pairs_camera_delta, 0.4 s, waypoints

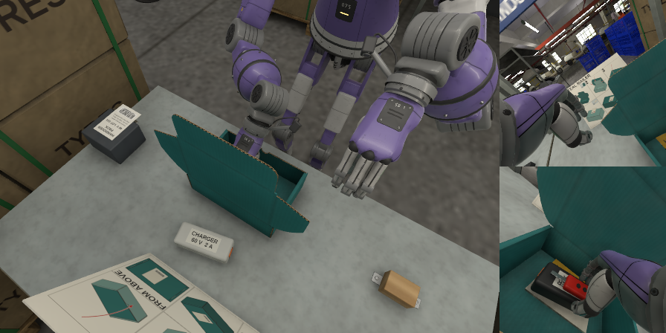R -22 29 728, -11 55 83, -54 67 -51, 42, tips 15 18 124, 21 75 126, 4 76 125, -12 75 121. L 156 14 446, -16 68 72, 53 -56 64, 28, tips 15 -26 124, 21 -68 125, 4 -68 125, -13 -69 122. Base. Camera 702, 2 -51 -86

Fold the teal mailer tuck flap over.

R: position x=-24 y=-59 z=-60 rotation rx=-0.1 ry=+0.0 rz=+0.0 grip=-11 thumb thumb_x=+0 thumb_y=+5 thumb_z=+0 index index_x=+0 index_y=-6 index_z=+0 middle middle_x=+0 middle_y=-7 middle_z=+0 ring ring_x=+0 ring_y=-4 ring_z=+0 | L: position x=-62 y=-32 z=-32 rotation rx=-0.1 ry=+0.0 rz=+0.0 grip=+1 thumb thumb_x=+0 thumb_y=+0 thumb_z=+0 index index_x=+0 index_y=+0 index_z=+0 middle middle_x=+0 middle_y=+0 middle_z=+0 | base forward=+0 left=+0 turn_left=+0.0
